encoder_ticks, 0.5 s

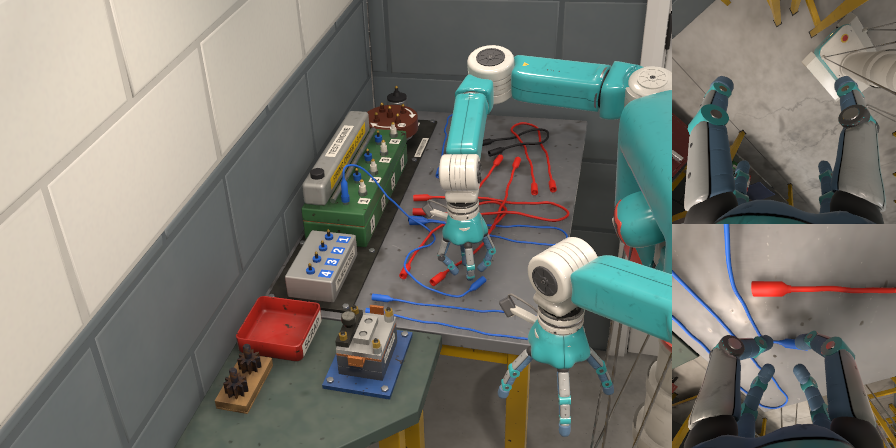R joints 87 47 -86 108 93 -75 -106, 410 -125 854, -6 4 -100, -100 -6 6, 36, tips 0 -25 123, 25 0 123, 0 25 123, -24 0 123. L joints 118 97 -108 132 -71 78 -38, 328 346 984, 0 -1 -100, -1 -100 1, 126, tips 0 73 123, 73 0 123, 0 -73 123, -73 0 123. Torso joints 388. Base. Camera 528 1243 1881, 8 -83 -55, -100 -4 -9
3039,2577,1075,3271,3111,1198,839,36,0,-25,123,25,0,123,0,25,123,-24,0,123,3386,3151,820,3554,1236,2939,1610,126,0,73,123,73,0,123,0,-73,123,-73,0,123,388,0,0,2048

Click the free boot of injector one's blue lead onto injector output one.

3054,2569,1062,3270,3121,1198,1322,36,0,-25,123,25,0,124,0,24,123,-24,0,123,3388,3152,821,3554,1238,2942,1610,126,0,73,123,73,0,123,0,-73,123,-73,0,123,387,0,0,2048
